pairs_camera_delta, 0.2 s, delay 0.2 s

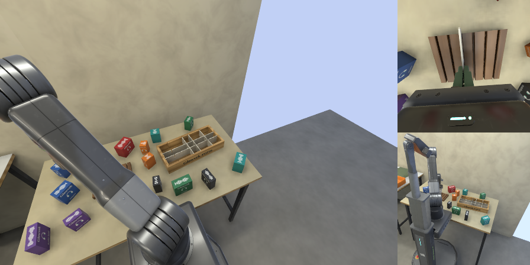R -457 218 786, 0 72 70, 91 -28 29, 2. Base. Camera 769, 0 -72 -70

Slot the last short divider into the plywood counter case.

position x=+19 y=-64 z=-50 rotation rx=+0.0 ry=-0.4 rz=-0.4 grip=-2 | base forward=+0 left=+0 turn_left=+0.0
